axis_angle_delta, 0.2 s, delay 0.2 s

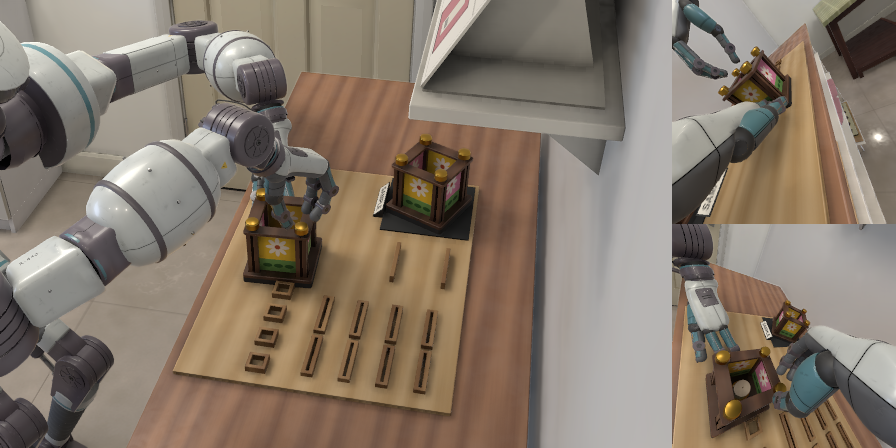R 691 180 158, -1 2 -100, 40 91 2, 29, tips 22 33 153, 34 83 155, 9 83 154. L 544 353 2, 18 6 -98, -65 76 -7, 35, tips 72 -128 92, 37 -177 119, 6 -190 125. Base. Camera 1351 -858 1114, -39 68 -62, 87 49 0

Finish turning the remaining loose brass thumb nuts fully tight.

right position: -0.1 0.0 -1.8; rotation: 0.32 -0.39 -0.86 0.5; gripper: 2.1; thumb: 0.0 0.3 0.0; index: 0.0 -0.6 0.0; middle: 0.0 -0.5 0.0
left position: 0.0 0.1 -0.7; rotation: 0.76 0.65 -0.05 3.6; gripper: 2.0; thumb: 0.0 0.0 0.0; index: 0.3 0.6 0.6; middle: 0.0 0.3 0.3
base: 0.0 0.0 0.0
